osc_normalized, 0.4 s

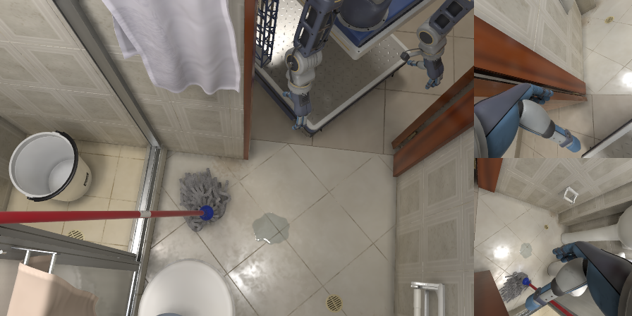R 310 -491 717, -32 -17 -93, 94 -17 -29, 81, tips 13 -10 103, 18 89 104, 3 90 105, -11 90 102. L 450 -54 628, -28 7 -96, -96 -8 28, 81, tips 13 10 103, 18 -89 104, 3 -89 105, -11 -90 102. Camera 608 -916 1913, -23 16 -96, 61 79 -1

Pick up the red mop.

[0.176, -0.475, 0.148, -0.290, 0.286, -0.131, -1.00, 0.000, 0.000, 0.000, 0.000, 0.000, 0.000, 0.000, 0.000, 0.000, 0.000, 0.000, 0.000, -0.172, 0.294, -0.051, 0.079, 0.297, 0.074, -1.00, 0.000, 0.000, 0.000, 0.000, 0.000, 0.000, 0.000, 0.000, 0.000, 0.000, 0.000, 0.000]
